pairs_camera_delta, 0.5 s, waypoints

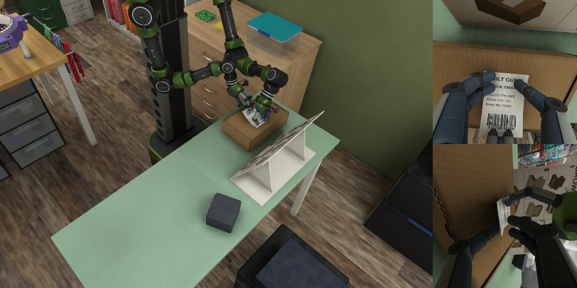R 162 -180 1562, 58 81 -1, 36 -27 -89, 11, tips 0 -16 145, 12 13 147, -12 13 147. L 219 -118 1542, -1 64 77, -73 52 -44, 29, tips 0 23 146, 12 -23 147, -12 -23 146. Base. Camera 1204, 2 -64 -77

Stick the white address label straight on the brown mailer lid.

R: position x=-12 y=-15 z=+1 rotation rx=-0.4 ry=+0.2 rz=-0.1 grip=+12 thumb thumb_x=+0 thumb_y=-7 thumb_z=+0 index index_x=+0 index_y=+5 index_z=+0 middle middle_x=+0 middle_y=+5 middle_z=+0 | L: position x=+0 y=+3 z=+4 rotation rx=+0.6 ry=+0.1 rz=-0.2 grip=+4 thumb thumb_x=+0 thumb_y=+4 thumb_z=+2 index index_x=+0 index_y=+0 index_z=+0 middle middle_x=+0 middle_y=+1 middle_z=+0 | base forward=+0 left=+0 turn_left=+0.0
